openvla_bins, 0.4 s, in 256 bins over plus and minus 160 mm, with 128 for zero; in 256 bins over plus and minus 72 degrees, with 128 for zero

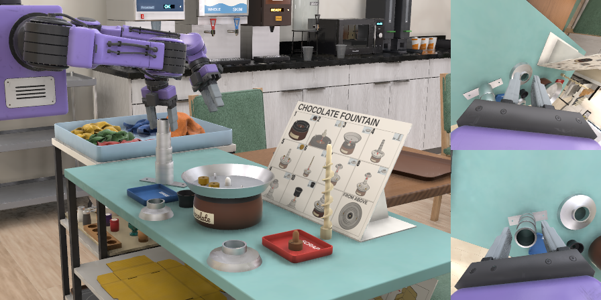R -186 -75 1884, 10 91 40, 88 11 -46, 62. L -30 -139 1949, 36 91 -20, 57 -38 -73, 26. Base. Camera 537, 0 -97 -23

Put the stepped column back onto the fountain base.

128 128 128 128 128 128 71 128 128 128 128 128 128 70 128 128 128
